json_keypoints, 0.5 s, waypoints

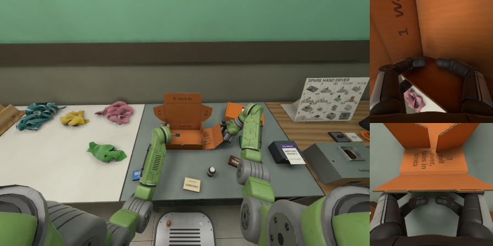R 555 -220 36, -2 50 -87, 100 0 -3, 15, tips 19 -16 132, 18 15 131, -18 15 131, -18 -15 130. L 591 129 28, 62 9 -78, -79 9 -61, 15, tips 18 15 131, 18 -16 131, -18 -15 131, -18 16 130. Base. Head 0 50. Camera 108 -1 702, 65 0 -76, 0 -100 0
{"right": {"points": [557.4, -279.9, 139.7, 537.2, -220.1, 36.2, 572.4, -220.2, 35.2], "thumb": [19.2, -15.9, 131.7], "index": [18.4, 15.3, 130.5], "middle": [-18.4, 14.9, 130.6], "ring": [-18.4, -14.6, 130.2]}, "left": {"points": [516.8, 118.1, 121.8, 577.6, 130.7, 17.7, 604.7, 127.8, 38.9], "thumb": [18.0, 15.1, 131.0], "index": [18.4, -15.5, 130.7], "middle": [-18.4, -14.8, 130.6], "ring": [-18.4, 15.6, 130.1]}, "base": [0.0, 0.0, 0.000], "head": [0.000, 0.868]}

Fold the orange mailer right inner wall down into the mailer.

{"right": {"points": [563.5, -225.5, 184.6, 539.2, -155.7, 88.6, 572.8, -155.1, 86.5], "thumb": [18.2, -15.0, 130.8], "index": [18.4, 14.5, 130.5], "middle": [-18.4, 14.2, 130.5], "ring": [-18.4, -13.9, 130.1]}, "left": {"points": [514.0, 116.8, 110.8, 578.0, 130.1, 8.8, 604.4, 127.1, 30.7], "thumb": [18.4, 15.1, 130.9], "index": [18.4, -15.3, 130.6], "middle": [-18.4, -14.8, 129.9], "ring": [-18.4, 14.6, 131.1]}, "base": [0.1, -0.2, 0.000], "head": [0.001, 0.867]}
